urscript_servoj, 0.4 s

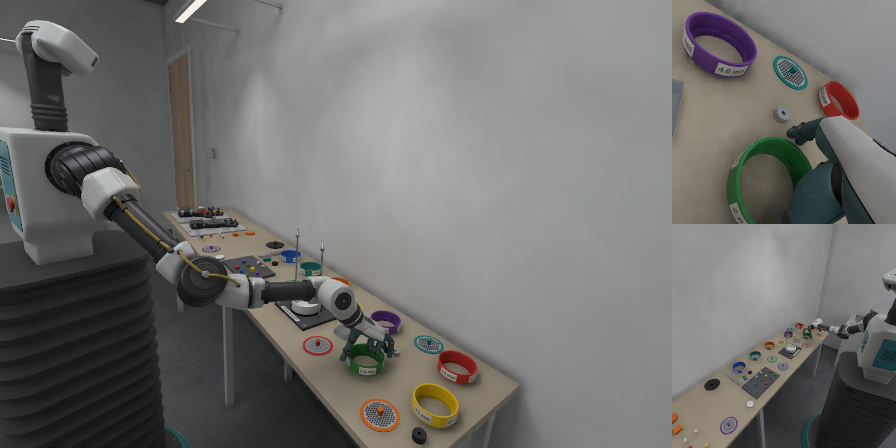R joints 21 43 53 32 -46 14, 459 -658 33, 0 0 -100, 82 -57 0, 96, tips 17 -19 120, 22 113 121, 4 114 124, -10 43 56, -22 42 51. Torso joints 405. Base. Camera -223 -1033 609, 77 58 -26, 61 -79 7
servoj([0.3673, 0.7582, 0.9314, 0.5504, -0.8114, 0.2519])
rq_move(0)
set_thumb([0.017, -0.019, 0.120])
set_index([0.022, 0.113, 0.121])
set_middle([0.004, 0.114, 0.124])
set_ring([-0.010, 0.043, 0.056])
set_little([-0.022, 0.042, 0.051])
set_torso([0.405])
set_base([0.000, 0.000, 0.0000])

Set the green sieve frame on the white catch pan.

servoj([0.3742, 0.7479, 0.9070, 0.5438, -0.7913, 0.2417])
set_index([0.022, 0.114, 0.120])
set_ring([-0.011, 0.042, 0.056])
set_base([0.000, 0.000, -0.0001])
